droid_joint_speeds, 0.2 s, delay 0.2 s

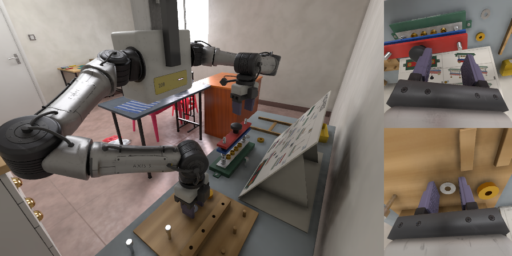R joints 65 61 -88 113 71 -77 51, 437 -307 21, 0 0 -100, -5 100 0, 38. L joints 80 28 -79 120 86 -100 72, 406 64 193, 0 0 -100, 32 95 0, 56. Torso joints 310. Base. Camera 676 -587 472, -56 68 -47, 78 62 -4

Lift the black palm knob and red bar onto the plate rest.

[0.02, 0.02, 0.01, 0.03, 0.02, -0.02, 0.00, 0.60, 0.19, -0.35, -0.17, -0.30, 0.10, 0.14, 0.73, 0.41, -0.012, 0.000, 0.000, 0.00]
